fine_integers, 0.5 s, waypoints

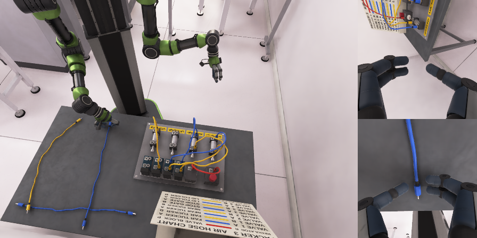R 318 -175 12, -1 1 -100, -46 -89 0, 31, tips 0 -25 129, 12 23 131, -12 23 130. L 384 480 199, 87 -17 -47, -44 21 -88, 31, tips 0 24 129, 12 -24 130, -12 -24 130. Base. Camera 996 -41 1073, -46 22 -86, 39 92 2
31756,-17503,1249,-30485,7472,167,3065,0,-2459,12912,1151,2297,13064,-1152,2334,13042,38358,47995,19947,-13043,17956,-9717,3069,0,2424,12938,1152,-2354,13015,-1151,-2355,13015,0,0,0

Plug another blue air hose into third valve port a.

31818,-17569,-81,-30466,7534,22,3100,0,-2440,12951,1152,2325,13076,-1151,2380,13053,38371,47999,19941,-13036,17950,-9722,3110,0,2435,12953,1152,-2382,13027,-1151,-2382,13027,11,3,0
